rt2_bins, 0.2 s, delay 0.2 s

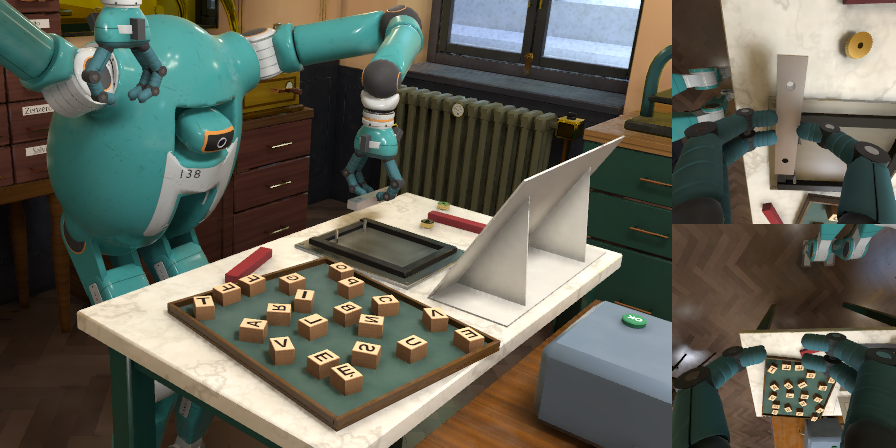R 301 -320 269, 0 0 -100, 0 100 0, 34, tips 0 -26 130, 12 25 131, -12 25 131. L 484 120 59, -1 1 -100, 100 -4 -1, 18, tips 0 21 129, 12 -14 131, -12 -14 131. Base. Camera 1274 -1071 523, -55 76 -34, 79 61 6

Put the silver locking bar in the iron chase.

0 128 128 128 128 128 128 186 128 128 128 128 128 128 128 128 128 133 107 124 128 127 129 249 128 128 128 128 128 128 128 128 128 128 128 128
